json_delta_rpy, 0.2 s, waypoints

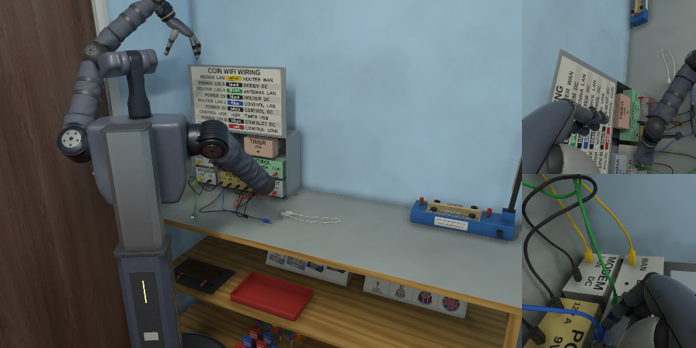R 656 -206 897, 61 -36 -71, 51 86 0, 4, tips 16 34 124, 16 60 125, 7 45 62, -10 43 56, -22 42 50. L 423 -93 1450, 15 16 -97, -13 98 15, 96, tips 15 12 123, 21 -106 124, 4 -106 125, -13 -107 122, -28 -104 102. Base. Camera -1350 -373 1599, 94 -1 -35, -2 -100 -3

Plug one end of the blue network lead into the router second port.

{"right": {"position": {"x": 2.6, "y": 0.2, "z": 0.4}, "rotation": {"roll": 0.0, "pitch": -0.1, "yaw": 0.0}, "grip": 0.00, "thumb": {"thumb_x": 1.3, "thumb_y": 10.8, "thumb_z": -3.2}, "index": {"index_x": 1.4, "index_y": -10.5, "index_z": -3.3}, "middle": {"middle_x": 0.0, "middle_y": 0.1, "middle_z": 0.0}, "ring": {"ring_x": -0.1, "ring_y": 0.1, "ring_z": -0.1}, "little": {"little_x": 0.4, "little_y": 0.0, "little_z": -0.2}}, "left": {"position": {"x": 0.1, "y": 0.2, "z": 0.0}, "thumb": {"thumb_x": 0.0, "thumb_y": -0.1, "thumb_z": 0.0}, "index": {"index_x": 0.0, "index_y": 0.1, "index_z": 0.0}, "middle": {"middle_x": 0.0, "middle_y": 0.1, "middle_z": 0.0}}, "base": {"forward": 0.1, "left": 0.0, "turn_left": 0.0}}
